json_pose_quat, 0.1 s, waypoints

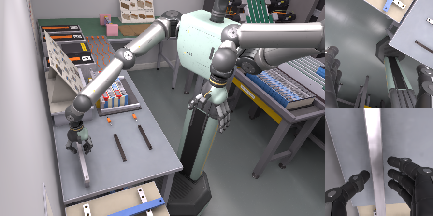R 686 -217 92, -2 1 -100, -91 41 3, 30, tips 0 -25 145, 23 23 146, 0 23 147, -23 23 147. L 423 248 466, 0 0 -100, 0 -100 0, 126, tips 0 76 145, 23 -74 147, 0 -74 147, -23 -74 147. Base. Camera 1107 531 1039, -64 -46 -62, -66 75 12
{"right": {"position": [0.686, -0.217, 0.092], "rotation": [0.008, 0.541, -0.841, -0.010], "gripper": 0.030, "thumb": [0.000, -0.025, 0.145], "index": [0.023, 0.023, 0.146], "middle": [0.000, 0.023, 0.147], "ring": [-0.023, 0.023, 0.147]}, "left": {"position": [0.423, 0.248, 0.466], "rotation": [0.000, -1.000, 0.000, 0.001], "gripper": 0.126, "thumb": [0.000, 0.076, 0.145], "index": [0.023, -0.074, 0.147], "middle": [0.000, -0.074, 0.147], "ring": [-0.023, -0.074, 0.147]}, "base": [0.000, 0.000, 0.000]}

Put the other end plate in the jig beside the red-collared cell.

{"right": {"rotation": [0.007, 0.536, -0.844, -0.010], "gripper": 0.029, "thumb": [0.000, -0.023, 0.145], "index": [0.023, 0.022, 0.146], "middle": [0.000, 0.021, 0.147], "ring": [-0.023, 0.021, 0.147]}, "left": {"position": [0.423, 0.248, 0.467], "rotation": [0.001, -1.000, 0.000, 0.001]}, "base": [0.000, 0.001, 0.000]}
